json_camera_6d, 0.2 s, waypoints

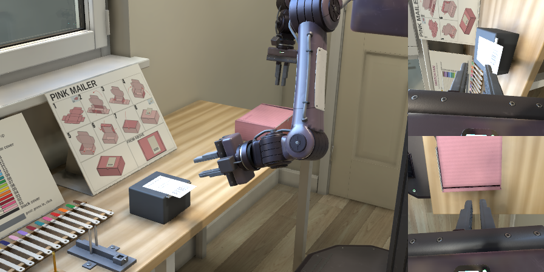R 275 -193 2065, -10 98 18, -89 -17 42, 12. L -4 73 1376, -78 20 59, 34 93 13, 26. Base. Camera 713, 1 -93 -36
{"right": {"position": [0.275, -0.193, 2.065], "rotation": [-0.446, 0.116, -0.887, -0.889, -0.171, 0.425], "gripper": 0.012}, "left": {"position": [-0.004, 0.073, 1.376], "rotation": [0.522, -0.305, 0.797, 0.340, 0.931, 0.133], "gripper": 0.026}, "base": [0.000, 0.000, 0.000]}

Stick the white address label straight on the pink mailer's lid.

{"right": {"position": [0.275, -0.193, 2.065], "rotation": [-0.446, 0.117, -0.887, -0.889, -0.170, 0.425], "gripper": 0.012}, "left": {"position": [-0.010, 0.108, 1.385], "rotation": [0.521, -0.306, 0.797, 0.342, 0.930, 0.134], "gripper": 0.026}, "base": [0.000, 0.000, 0.000]}
